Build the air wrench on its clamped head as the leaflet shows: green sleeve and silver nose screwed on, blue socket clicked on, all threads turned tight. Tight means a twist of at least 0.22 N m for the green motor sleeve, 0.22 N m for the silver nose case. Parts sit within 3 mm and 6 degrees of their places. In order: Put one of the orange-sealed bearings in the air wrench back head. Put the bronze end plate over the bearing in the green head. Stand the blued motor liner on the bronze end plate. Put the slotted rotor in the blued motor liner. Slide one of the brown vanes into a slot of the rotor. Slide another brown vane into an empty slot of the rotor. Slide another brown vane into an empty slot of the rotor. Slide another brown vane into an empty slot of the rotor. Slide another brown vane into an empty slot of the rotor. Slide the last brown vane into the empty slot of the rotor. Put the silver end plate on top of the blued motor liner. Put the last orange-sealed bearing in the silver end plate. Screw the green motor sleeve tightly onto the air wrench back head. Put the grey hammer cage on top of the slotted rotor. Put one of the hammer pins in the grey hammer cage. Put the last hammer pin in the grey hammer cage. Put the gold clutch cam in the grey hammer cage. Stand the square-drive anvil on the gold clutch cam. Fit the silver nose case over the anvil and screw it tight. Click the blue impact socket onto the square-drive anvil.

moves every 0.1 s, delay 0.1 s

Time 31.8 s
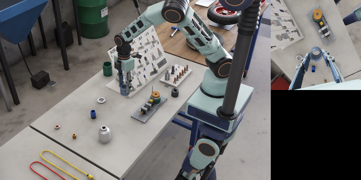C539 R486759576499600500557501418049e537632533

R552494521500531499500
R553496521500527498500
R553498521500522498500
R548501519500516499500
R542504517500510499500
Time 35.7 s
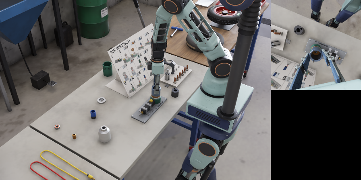C539 R526776592500600500503500400055e538631548

hold
hold
hold
hold
R500494499
R500487500
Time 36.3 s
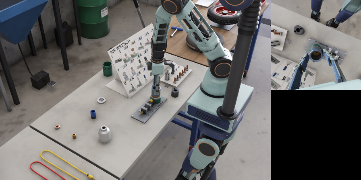C539 R526776591500600500503500400061e538631548

R500479500
R501474502
R504474508
R507478517
R511484529
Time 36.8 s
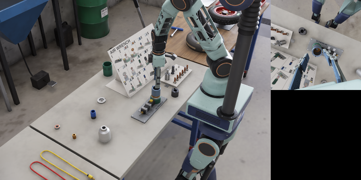C539 R527764594499600500503500400061e546625543

R515489540
R518494546
R520497548500500500500
R520501548
R520504549
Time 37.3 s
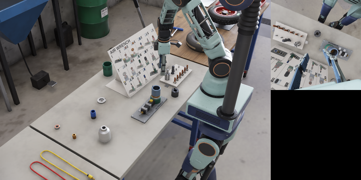C539 R536760616499600500503500400061e547626554

R519508547
R518511544
R514515535
R510519525
R505518513
